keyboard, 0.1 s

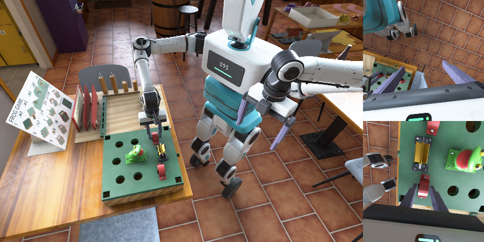R -122 837 677, 0 100 0, -97 0 -23, 44. L 266 521 440, 0 100 0, 65 0 -76, 128. Base. Camera 939, 2 73 69, 100 -2 0

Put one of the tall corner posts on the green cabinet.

R> r12
